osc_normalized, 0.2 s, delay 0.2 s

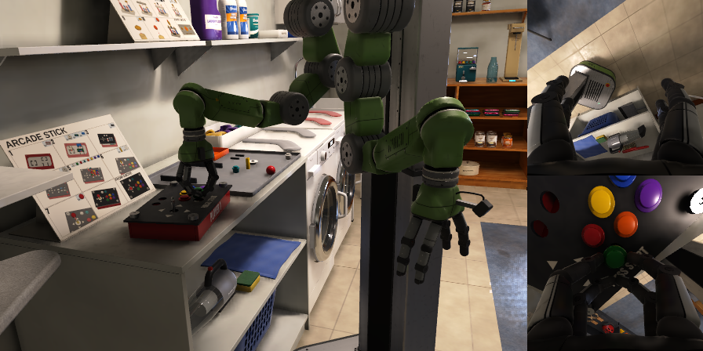R 451 -98 85, 0 0 -100, -98 -22 0, 29, tips 18 -22 146, 18 23 146, -18 7 142, -18 -7 142. L 86 439 75, 0 0 -100, 92 39 0, 126, tips 18 74 147, 18 -74 147, -18 -74 147, -18 74 147. Base. Camera 568 1068 477, -24 -93 -29, -96 27 -5

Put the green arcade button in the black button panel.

[0.001, -0.001, -0.015, 0.000, 0.000, 0.000, 0.78, 0.000, 0.000, 0.000, 0.000, 0.000, 0.000, 0.000, 0.000, 0.000, 0.000, 0.000, 0.000, 0.000, 0.000, 0.000, 0.000, 0.000, 0.000, -1.00, 0.000, 0.000, 0.000, 0.000, 0.000, 0.000, 0.000, 0.000, 0.000, 0.000, 0.000, 0.000, 0.000, 0.000, 0.000]
